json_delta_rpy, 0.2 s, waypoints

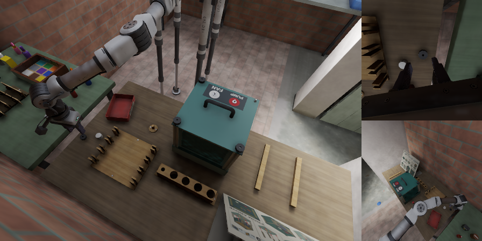R 914 -93 82, -1 0 -100, 28 -96 0, 44. Base. Camera 1061 455 748, -50 -22 -84, -44 90 3

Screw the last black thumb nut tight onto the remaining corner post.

{"arm": {"position": {"x": 0.8, "y": 0.1, "z": -20.5}, "rotation": {"roll": 0.1, "pitch": -0.7, "yaw": 4.7}}}
